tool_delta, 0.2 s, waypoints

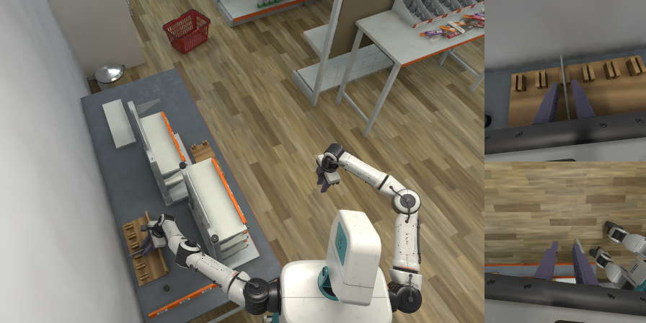R 340 1350 737, 1 100 0, 27 0 -96, 30. L -497 1657 553, -56 79 -25, -42 0 91, 27. Base. Camera 1709, -1 84 54, 100 1 0

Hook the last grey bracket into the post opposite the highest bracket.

L500500500500500500473 B500500500
